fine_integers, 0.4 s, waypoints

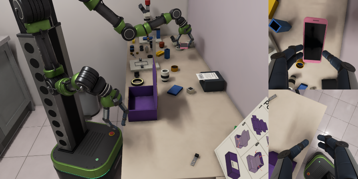R 497 -384 880, 27 -25 -93, -67 -74 1, 23, tips 0 -21 146, 12 19 146, -12 20 146. L 656 524 890, 1 0 -100, 99 14 1, 51, tips 0 33 145, 12 -35 147, -12 -35 146. Base. Camera 819 -1001 1482, -30 79 -53, 95 31 -8
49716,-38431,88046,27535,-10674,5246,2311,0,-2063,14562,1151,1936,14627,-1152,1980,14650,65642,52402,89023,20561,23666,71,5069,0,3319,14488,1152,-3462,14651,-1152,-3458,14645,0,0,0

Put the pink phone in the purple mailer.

49687,-38476,88048,27548,-10681,5250,2300,0,-2057,14566,1152,1926,14622,-1152,1989,14644,57880,37659,89261,24287,19877,-10,3578,0,1786,14120,1151,-2102,14369,-1152,-2138,14408,4,-5,1
